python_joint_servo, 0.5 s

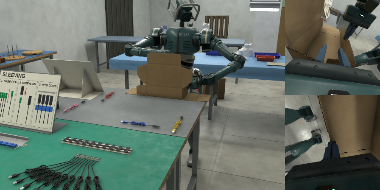R joints 79 22 -92 109 -100 88 -3, 370 -26 872, -1 1 -100, 100 1 -1, 2. L joints 48 54 -72 92 -31 50 -92, 438 107 879, 0 -97 -26, -99 -3 10, 37. Torso joints 374. Base. Camera 2350 580 1436, -88 -36 -31, -37 93 -2
right.servo_j([1.387, 0.381, -1.598, 1.897, -1.746, 1.531, -0.055])
right.gripper.move(0.002)
left.servo_j([0.839, 0.943, -1.257, 1.607, -0.549, 0.881, -1.606])
left.gripper.move(0.037)
torso.move(0.374)
base.move(0.000, 0.000, 0.000)

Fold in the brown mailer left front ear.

right.servo_j([1.391, 0.378, -1.599, 1.898, -1.750, 1.538, -0.051])
right.gripper.move(0.025)
left.servo_j([0.816, 0.932, -1.262, 1.595, -0.549, 0.876, -1.625])
left.gripper.move(0.038)
torso.move(0.373)
